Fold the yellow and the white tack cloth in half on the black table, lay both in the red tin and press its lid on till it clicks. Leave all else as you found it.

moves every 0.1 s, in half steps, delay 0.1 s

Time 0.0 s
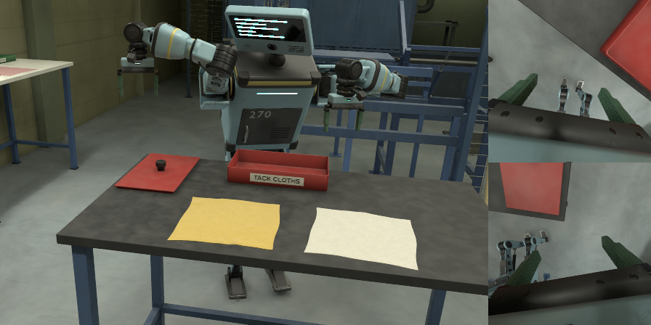C520 R409593663500600500402500478110e484558660 L591616651500600500402500479110e648582698

hold
B503501498
B511502493
B522504486
B533506480
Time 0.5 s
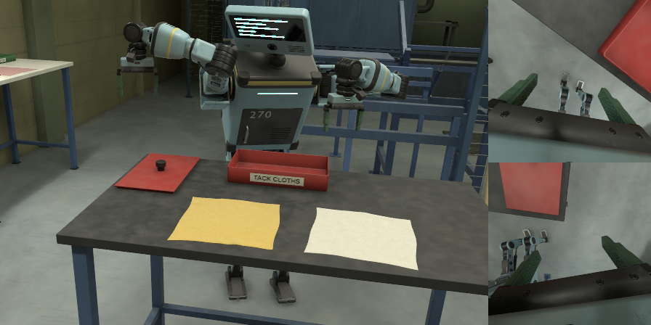C520 R409593663500600500402500479110e483558658 L590615648500600500402500480110e648582696

B542507474
B551508468
B557510464
B562511461
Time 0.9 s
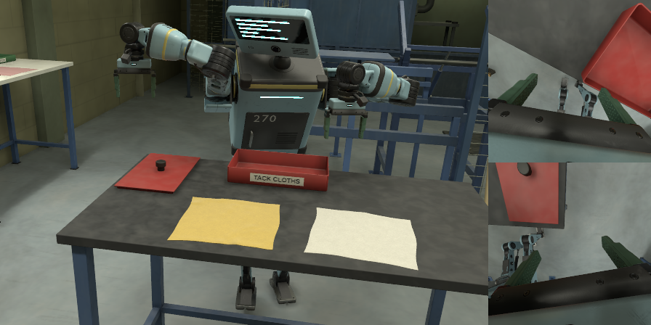C520 R408593655500600500401500488110e482558646 L587616624500600500401500489110e649582671

B565511459
B567510458
B566510458
B563510460
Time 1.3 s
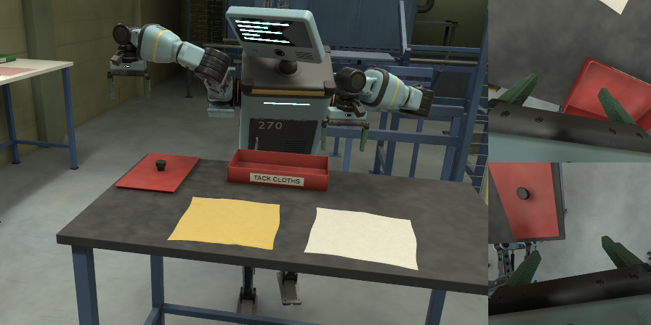C520 R405593643500600500400500500110e477558626 L579616591500600500400500501110e646582630

B558509463
B552508467
B545508472
B535507478
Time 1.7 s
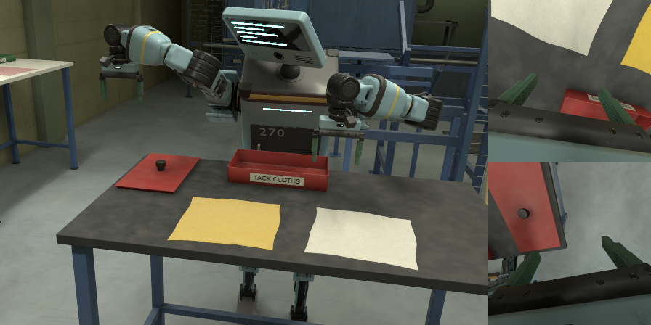C520 R401593634500600500401500511110e471558609 L569616563500600501401500512110e639582594

B525505484
B514502490
hold
hold
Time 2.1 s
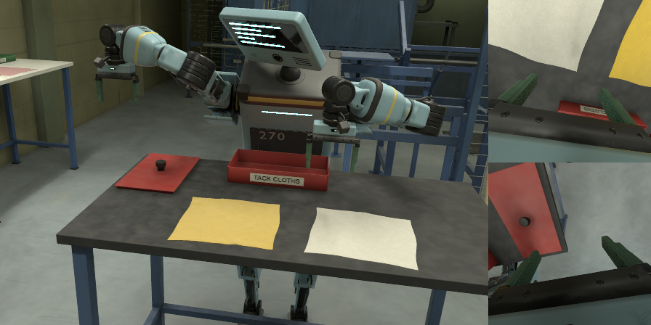C520 R399593630500600500401500515110e467558601 L564616553500600501401500516110e634582577

hold
hold
hold
hold
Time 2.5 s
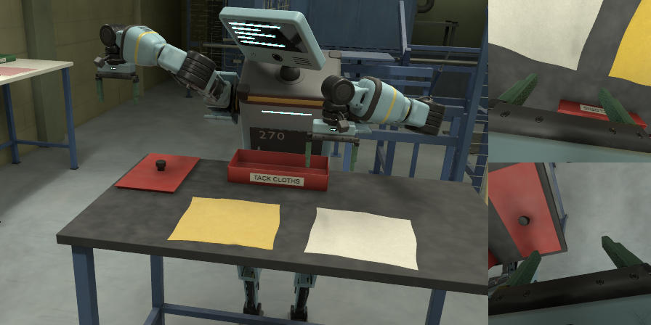C520 R399593631500600500401500515110e467558601 L564616554500600500401500516110e634582578

hold
E501500
E514501
E542504
E575507
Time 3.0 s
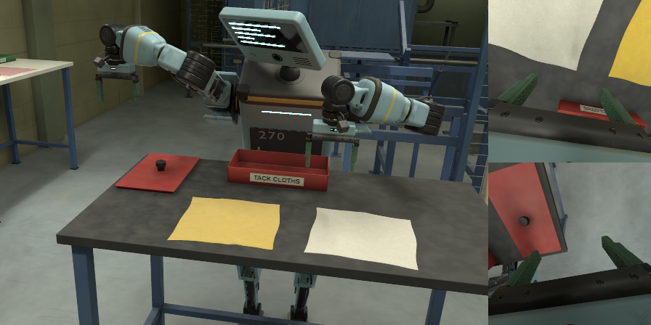C520 R399593631500600500401500515110e467558601 L564616553500600500401500516110e634582577

E599509
E604509
E587508
E554505
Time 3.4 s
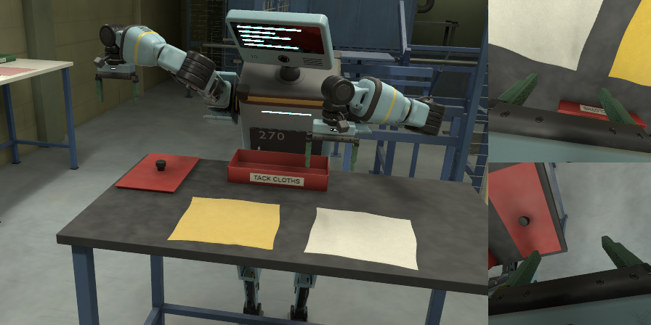C520 R399593631500600500401500515110e467558601 L564616553500600500401500516110e634582577

hold
hold
hold
hold
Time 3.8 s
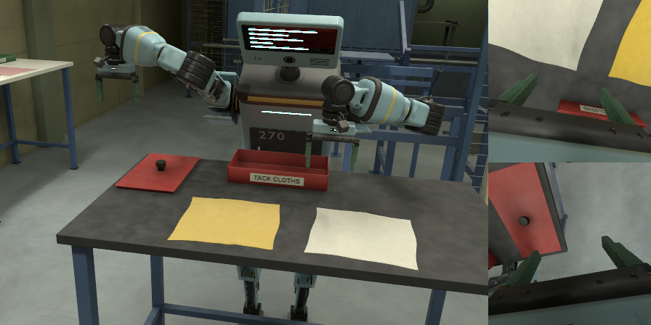C520 R399593631500600500401500515110e467558601 L564616553500600500401500516110e634582577

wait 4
R498498500500502502500
R494494499501504506500
R491490497501506508500e499510496
R490488498500508510500e497514494
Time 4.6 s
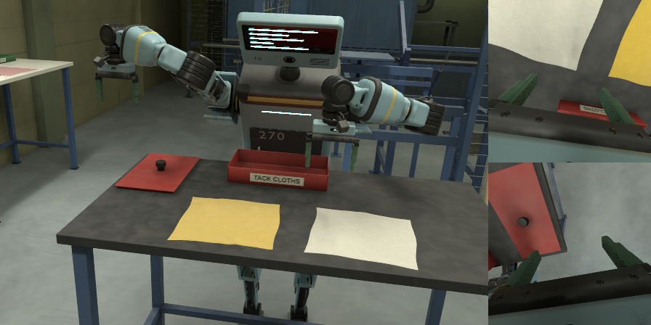C520 R398592631498600500401498516110e467559601 L564616553500600500401500516110e634582577

R487484496500510512500e495514495
R485480494500512514500e497518492
R483478493500514516500e497520492
R482474491499514520500e501520492
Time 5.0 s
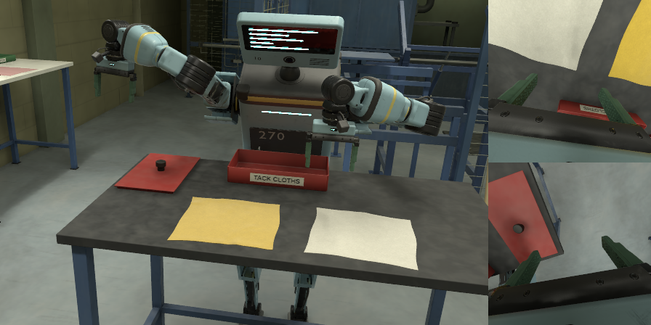C520 R396589630489599501403489523110e467562599 L564616553500600500401500516110e634582577

R482470489499516522500e498526490
R481464485500516524500e498528490
R481462481500516526500e500530490
R484458476498514529500e496534490
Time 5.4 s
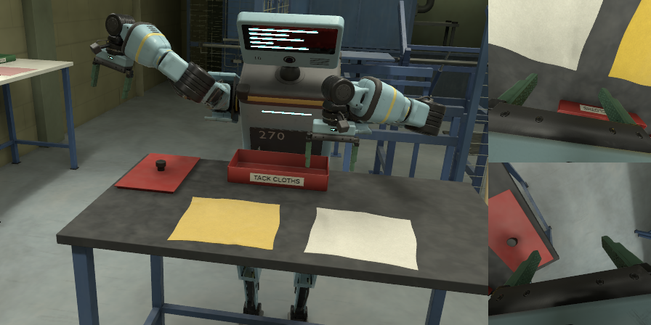C520 R392582628474596503410474534110e466567597 L564616553500600500401500516110e634582577

R485454472497514531500e500542488
R489452465497514533500e496540490
R493448457495512535500e500544490
R500448447495508535500e502548490
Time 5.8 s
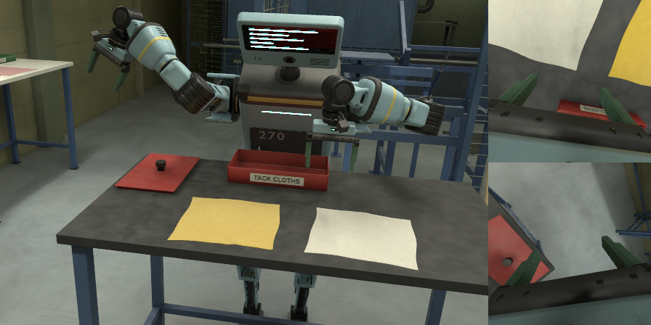C520 R388573621453588506422456544110e466575595 L564616553500600500401500516110e634582577

R505448439496506537500e501552492
R511452429496502537500e499552494
R522454420494498537500e501552496
R530462410493496535500e505558495
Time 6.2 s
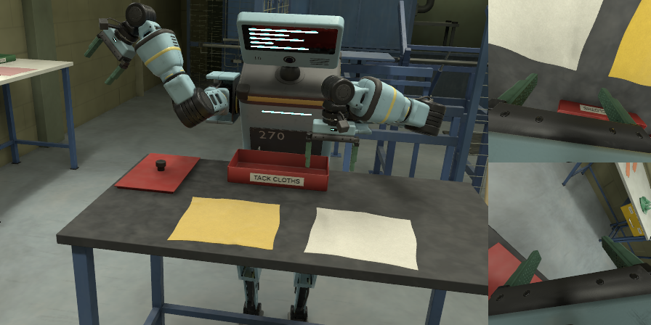C520 R390561608432573506438438549110e466586593 L564616553500600500401500516110e634582577

R541470398493492535500e504562497
R552480391495488535500e504564501
R563492383495482533500e507566505
R574510375496478529500e507568507
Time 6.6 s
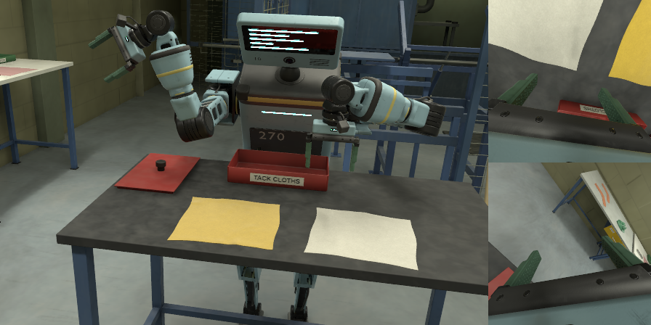C520 R398555587415552499454426549110e467599593 L564616553500600500401500516110e634582577

R585524373500474524500e505566509
R596532376506466523500e504560512
R605530382514454526500e498550512
R611518394529442528500e491534509
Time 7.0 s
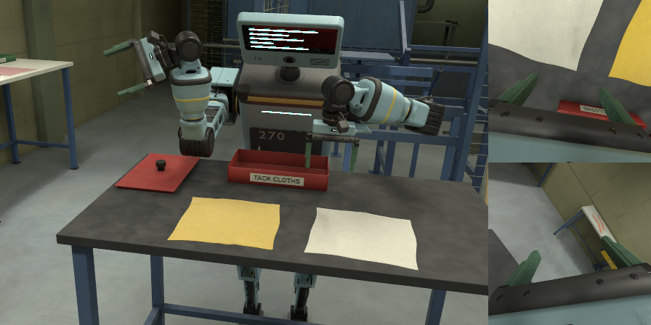C520 R416559560408535481461417541110e469613595 L564616553500600500401500516110e634582577

R617506407542434534500e485516506
R621500420551430541500e479504505
R623504434554432548500e477498506
R627516444557434554500e476496504
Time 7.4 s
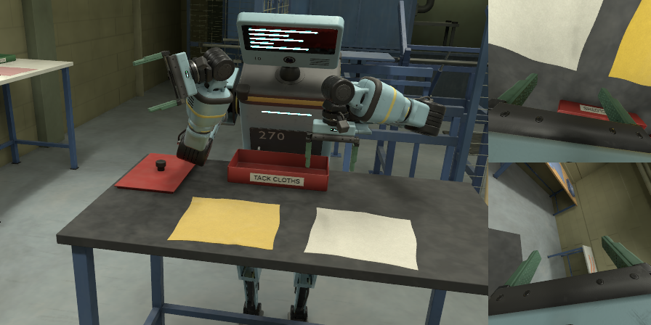C520 R441562540417523449474404499110e466617596 L564616553500600500401500516110e634582577

R628534454559434556500e474496504
R626552464562436557500e476494504
R617566474560438557500e475492506
R602578480557444552500e473490506
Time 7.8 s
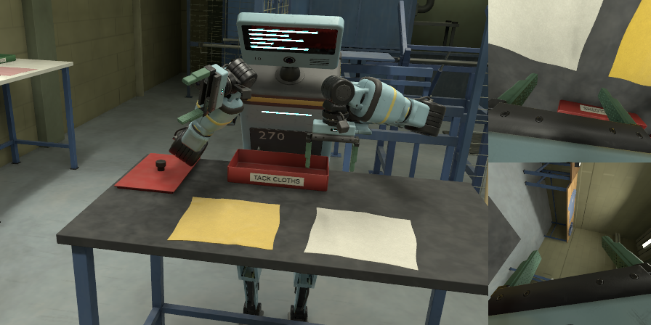C520 R469570529440523423523413456110e461617597 L564616553500600500401500516110e634582577

R578586484553454538500e472484504
R550588486550466523500e474480502
R524584486545480505500e472474502
R502576488539492492500e472468502
